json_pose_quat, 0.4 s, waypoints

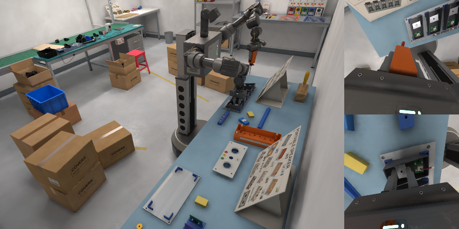R 422 -205 39, 0 1 -100, -100 2 0, 25. L 390 236 245, 0 0 -100, -55 -83 0, 42. Base. Camera 765 -1593 931, -46 68 -57, 85 52 -6
{"right": {"position": [0.422, -0.205, 0.039], "rotation": [0.003, -0.698, 0.716, 0.002], "gripper": 0.025}, "left": {"position": [0.390, 0.236, 0.245], "rotation": [0.001, 0.958, -0.287, 0.000], "gripper": 0.042}, "base": [0.000, 0.000, 0.000]}

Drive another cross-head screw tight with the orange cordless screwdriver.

{"right": {"rotation": [-0.002, -0.698, 0.716, 0.000], "gripper": 0.040}, "left": {"position": [0.391, 0.236, 0.246], "rotation": [0.000, 0.959, -0.283, 0.000], "gripper": 0.032}, "base": [0.000, 0.000, -0.001]}
